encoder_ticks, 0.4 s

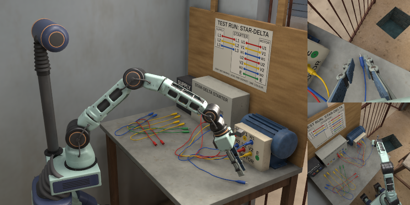R joints 11 42 -24 78 19 35 -1, 663 -335 69, 39 -29 -87, -61 -79 -1, 29. Torso joints 214. Base. Camera -121 -1508 949, 29 87 -38, 95 -32 -1
2169,2521,1770,2936,2261,2446,2042,29,214,0,0,2048

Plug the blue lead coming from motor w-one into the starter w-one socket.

2164,2526,1764,2944,2261,2430,2053,29,214,0,0,2048
